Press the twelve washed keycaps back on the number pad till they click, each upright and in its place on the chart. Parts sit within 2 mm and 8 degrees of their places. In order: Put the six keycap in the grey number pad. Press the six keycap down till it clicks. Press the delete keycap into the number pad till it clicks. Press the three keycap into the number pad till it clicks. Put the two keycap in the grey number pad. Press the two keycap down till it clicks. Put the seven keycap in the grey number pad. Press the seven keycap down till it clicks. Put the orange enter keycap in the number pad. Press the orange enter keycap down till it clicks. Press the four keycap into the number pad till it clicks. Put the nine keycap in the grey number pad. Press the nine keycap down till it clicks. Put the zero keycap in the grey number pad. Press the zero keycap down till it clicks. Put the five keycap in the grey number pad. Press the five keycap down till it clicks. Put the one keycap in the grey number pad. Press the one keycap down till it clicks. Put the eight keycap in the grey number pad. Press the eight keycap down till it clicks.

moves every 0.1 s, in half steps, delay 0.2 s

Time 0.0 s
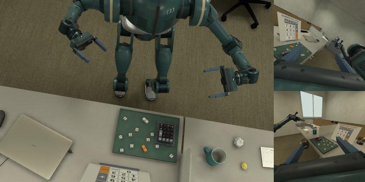C565 R479775423574507433436474428110e449801528 L605767388402506480479465591110e661800465

hold
B500499500
B502495500
B504490500
B505486500
B507482500
B508477500
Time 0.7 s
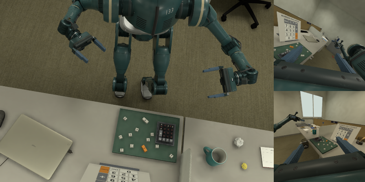C565 R476775422574507433436474428110e446801527 L602767387402506480479465591110e657800463

B510473500
B511471500
B512469500
B512466500
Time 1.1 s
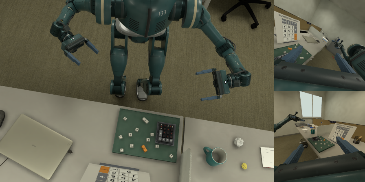C565 R465775418574507433436474428110e434801522 L592767383402506480479465591110e646800459

B513464500
B514463500
B514463499
B513464499
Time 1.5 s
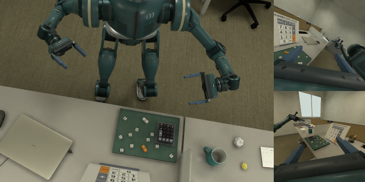C565 R450775412574507433436474428110e419801516 L577767377402506480479465591110e631800453

B513465500
B513466500
B512467500
B511470500
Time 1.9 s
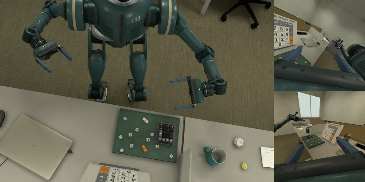C565 R434775406573507433436474428110e403801510 L561767370402506480479465591110e615800446

B510474500
B508477500
B507481500
B506485500
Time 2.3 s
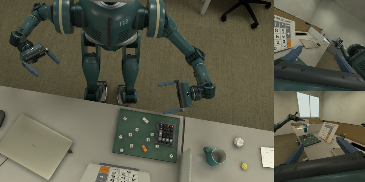C565 R422775400573507433436474428110e391801506 L548767365402506480479465591110e603800442

B504490500
B502494500
hold
hold
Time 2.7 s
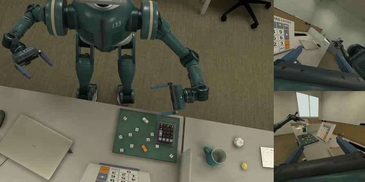C565 R416775398573507433436474428110e386801504 L542767363402506480479465591110e598800440

hold
L503504503500498494460
L503508506501494487460
L506516508502490480460
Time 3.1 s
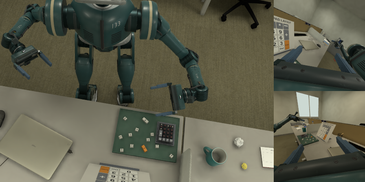C565 R416775398573507433436474428110e386801504 L542767363402507480479465591109e599799440

L509526511502486474460
L511540512503484470460
L512550514503484467468
L513560515504484466500
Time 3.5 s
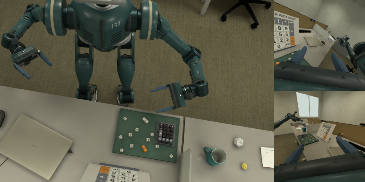C565 R416775398573507433436474428110e386801504 L544772365407523472465468588073e604795447

L513566515504482466500
L515572516503482467500
L515578516504484466500e508492542
L515584516504484466500
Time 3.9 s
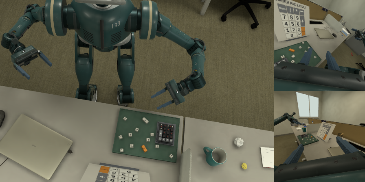C565 R416775398573507433436474428110e386801504 L547785368420546461447477582046e608791457

L515586516502482464500
L515582516501484469500
L513574515502488474500
L510558509502490480500
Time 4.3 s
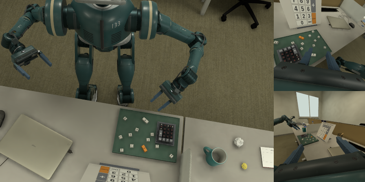C565 R416775398573507433436474428110e386801504 L550804372440565452432492573046e609790466

L507540507502492486500
L504520504
L501506501
L500500500501500499500
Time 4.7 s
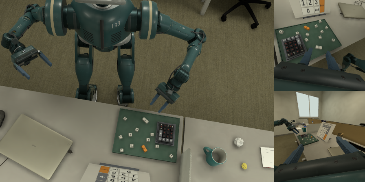C565 R416775398573507433436474428110e386801504 L552815374453572449427500568046e608790469

hold
L500500500
L500502500
L494508497
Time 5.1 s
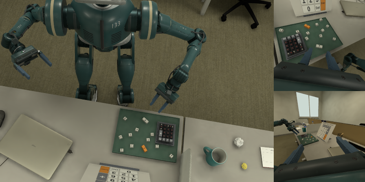C565 R416775398573507433436474428110e386801504 L552815374453573450427500568046e609790468

L484516497500500500481
L466524493
L444530487499500501500
L427534482
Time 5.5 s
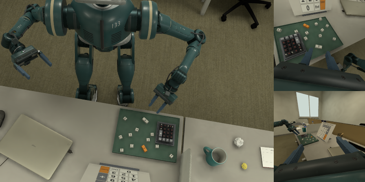C565 R416775398573507432436474428110e386801504 L548818373453573450427500568034e608792466

L415534480499502501500
L410526480
L410520480
L418522483500502500500
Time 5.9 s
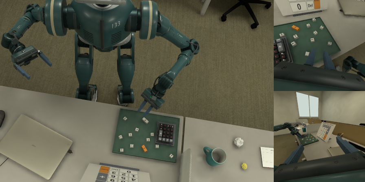C565 R416775398573507432436474428110e386801504 L530825368452571450428500569027e598804456

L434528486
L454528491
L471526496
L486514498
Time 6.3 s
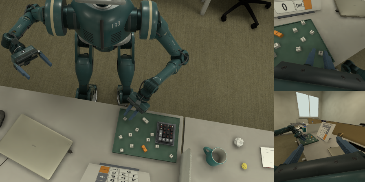C565 R416775398573507432436474428110e386801504 L515830365451571450428500569027e588813449

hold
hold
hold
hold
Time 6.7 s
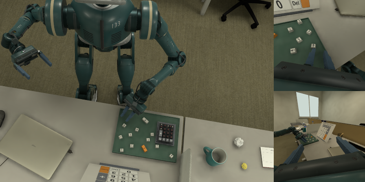C565 R416775398573507433436474428110e386801504 L513832365451571450428499569027e586814449

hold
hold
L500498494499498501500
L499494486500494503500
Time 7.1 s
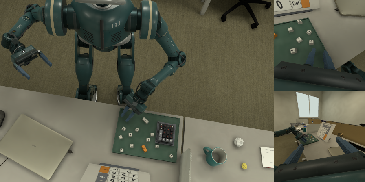C565 R416775398573507433436474428110e386801504 L513832365451571450428499569027e586814449

L498494469499486501500
L496498453499480501500
L495502461499482501500
L499502475499490501500
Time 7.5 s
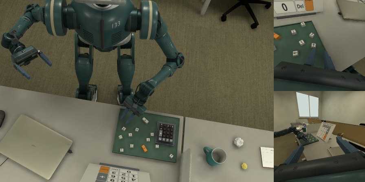C565 R416775398573507432436474428110e386801504 L513831358455570445422498562027e582816445

L499502489500496500500
hold
L500500500
hold
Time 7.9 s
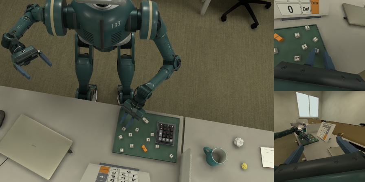C565 R416775398573507433436474428110e386801504 L513831355457570443419498558027e579817444

hold
L500498497
L500496494499502499500
L499496486500506500500
L499500480500508500500
L499502483499506501500
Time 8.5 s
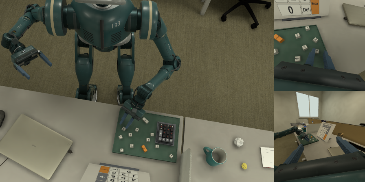C565 R416775398573507433436474428110e386801504 L513831354457570443420499560027e579816442

L498504490
L500502494
hold
hold
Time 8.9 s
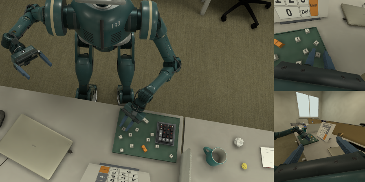C565 R416775398573507433436474428110e386801504 L512831351454569444422499562027e579816440

hold
L499506501
L497514500
L500514500500498500500
L500508500
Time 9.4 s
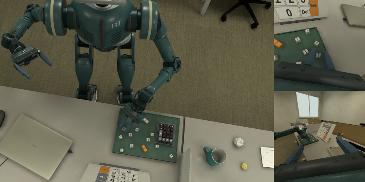C565 R416775398573507433436474428110e386801504 L512832351454569444422499562027e579816440

hold
hold
L500500500500500500483
hold
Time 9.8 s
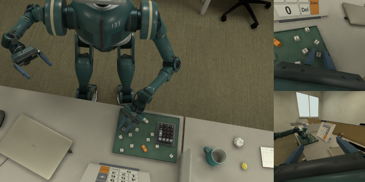C565 R416775398573507433436474428110e386801504 L512834351455569444421498562027e579817441

hold
hold
hold
L500500500500500500496
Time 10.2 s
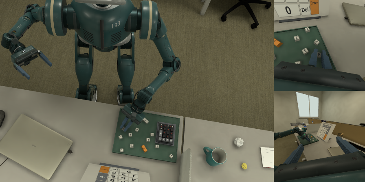C565 R416775398573507433436474428110e386801504 L512834351455569444421498562014e579817441

L500500500500500500505
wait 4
L507474498500498500500
L518452498500494500500
L539454495501486499500e510494498
L562466494501478499500
L583480492500476500500
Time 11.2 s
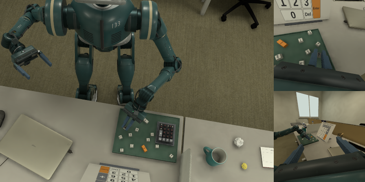C565 R416775398573507433436474428110e386801504 L517826350458569442418499557014e580815440

L596490490500476500500
L600496491500476500500
L600500491500476500500
L601502489499476499500
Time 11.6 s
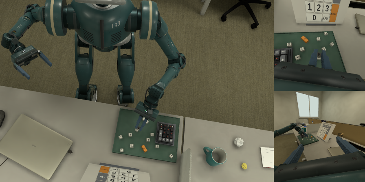C565 R416775398573507433436474428110e386801504 L537823348469570435409498541014e587812446

L599504489500476500500e521490527
L587506493500476500500e511496524
L573510494500476500500
L552512496499482499500
